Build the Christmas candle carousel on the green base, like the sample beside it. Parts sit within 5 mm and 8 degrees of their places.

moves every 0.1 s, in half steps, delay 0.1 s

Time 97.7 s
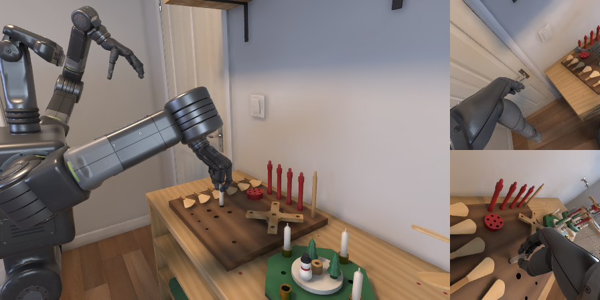C515 R492585442500600500588500452005t515535624i524555626m506555625r490540560l479539555e482519378 L405497507500600500414500448096t515512623i521394624m504394625r487393622l472396602e340508520

R524452430r500501498l500501498e494452431
R532462406e504472402
R537478393e509492392
R539486389i498493497r499501499l500501499e505502388
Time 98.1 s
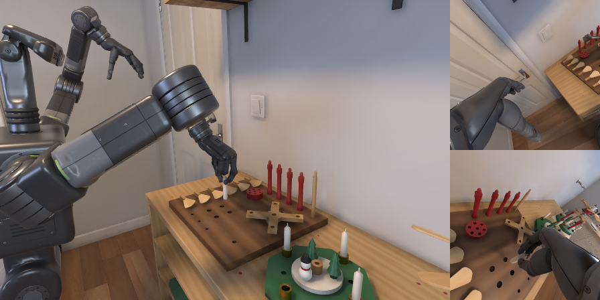C515 R497576429500600500588500452005t515535624i524555626m506555625r491540558l479540552e481511364 L405498507500600500414500448096t515512623i521394624m504394625r487393622l472396602e340508521

R537494391e501512388
R535498391e495518389
R535502391m500496498r500501499l500501499e489522391
R535506391e483528392
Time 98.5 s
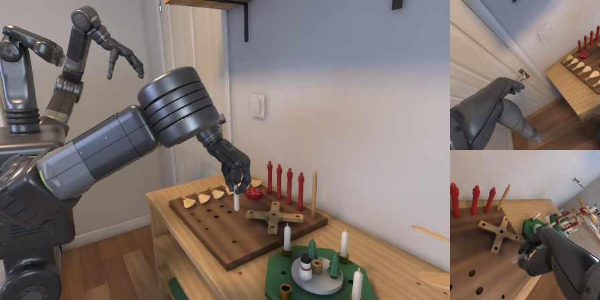C515 R505574404499600500588501452005t515535624i524555625m506555625r490541557l478541551e480514335 L405497506500600500414500448096t515512623i521394624m504394625r487393622l472396602e340508521

R535508389e479542392
R533508390e474552398
R533508390e468556403
R535508391e460556406
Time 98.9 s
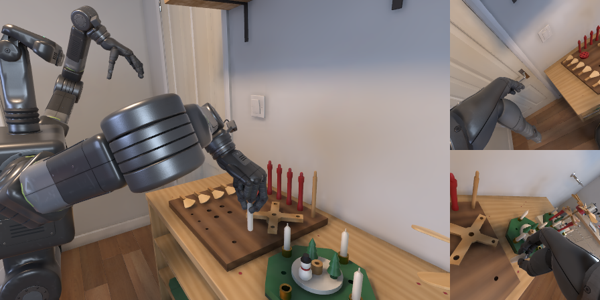C515 R512576381499600500588501452005t515535624i524555625m506555625r490542556l478542551e475524313 L405497506500600500414500448096t515512623i521394624m504394625r487393622l472396602e340508521

R535508393e455556414
R533506394
R530502404
R527502416
